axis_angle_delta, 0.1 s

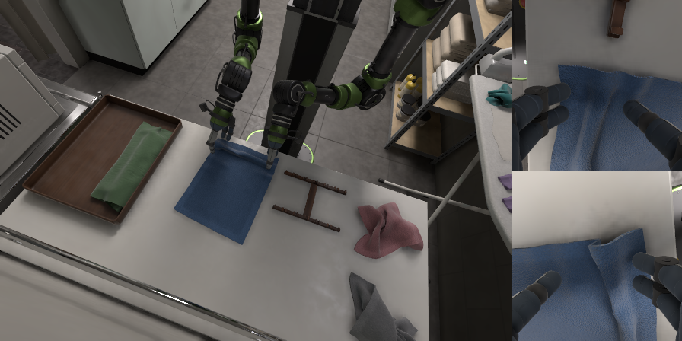R 400 -191 903, 17 -3 -99, -97 17 -17, 65, tips 0 -42 145, 12 40 147, -12 41 147. L 388 -3 893, 17 1 -98, 98 7 17, 49, tips 0 33 145, 12 -32 146, -12 -33 146. Base. Camera 862 32 1628, -48 -8 -87, -32 94 9

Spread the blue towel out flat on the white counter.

right position: 1.1 -0.4 0.6; rotation: -0.22 -0.98 0.00 7.0; gripper: 6.7; thumb: 0.0 -0.1 0.0; index: 0.0 0.2 0.0; middle: 0.0 0.2 0.0
left position: 1.0 -0.1 0.2; rotation: 0.08 -1.00 0.01 5.7; gripper: 4.8; thumb: 0.0 -0.1 0.0; index: 0.0 0.0 0.0; middle: 0.0 0.0 0.0
base: 0.0 0.0 0.0
